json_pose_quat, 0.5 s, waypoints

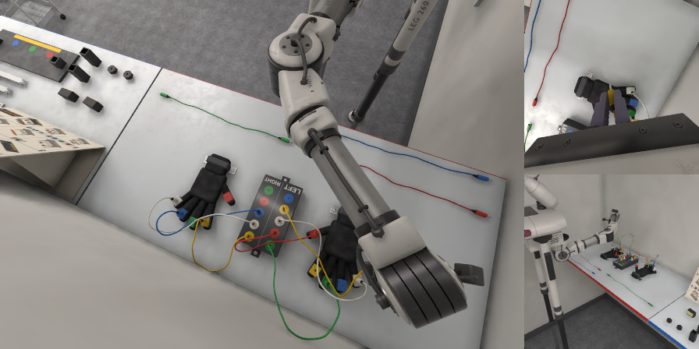R 797 308 1026, -17 18 -97, 73 69 0, 11. Base. Camera 873 119 1534, -21 -21 -95, -50 86 -7
{"arm": {"position": [0.797, 0.308, 1.026], "rotation": [0.116, -0.393, -0.911, -0.050], "gripper": 0.011}, "base": [0.000, 0.000, 0.000]}

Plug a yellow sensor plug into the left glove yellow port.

{"arm": {"position": [0.881, 0.207, 1.078], "rotation": [-0.110, -0.224, -0.968, 0.031], "gripper": 0.000}}
